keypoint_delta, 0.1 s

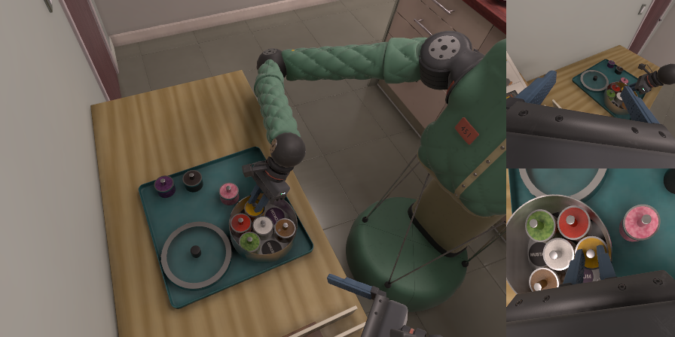R 2 885 495, -39 89 -24, -53 0 85, 22. L 107 610 138, -82 33 46, 50 3 87, 110. Camera 950, 0 82 57, 100 1 0

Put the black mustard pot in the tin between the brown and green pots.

R500490499 L500500500500500500500500500
